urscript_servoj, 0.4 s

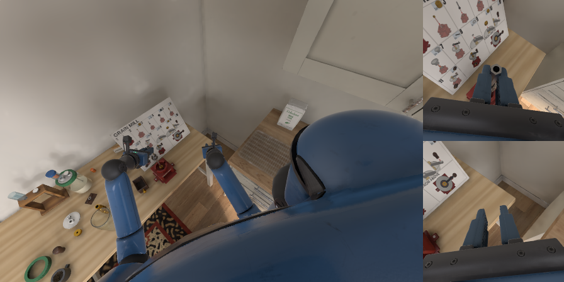R joints -4 -14 123 -21 -63 -155, 514 -272 204, 72 -26 -64, -33 -94 0, 23. L joints -10 8 114 23 -76 155, 595 22 279, 60 -48 -64, -63 -78 0, 14. Torso joints 815. Base. Camera 110 -63 894, 51 -28 -82, -49 -87 -1
servoj([-0.0762, -0.2357, 2.1508, -0.3675, -1.1051, -2.7089]) # right
rq_move(192) # right
servoj([-0.1781, 0.1382, 1.9882, 0.3961, -1.3243, 2.7083]) # left
rq_move(218) # left
set_torso([0.815])
set_base([0.000, 0.000, 0.0000])

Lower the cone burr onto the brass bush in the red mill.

servoj([-0.0763, -0.2367, 2.1517, -0.3679, -1.1046, -2.7085]) # right
servoj([-0.1799, 0.1087, 1.9320, 0.4046, -1.2433, 2.6746]) # left
rq_move(255) # left
set_base([0.000, 0.000, 0.0001])
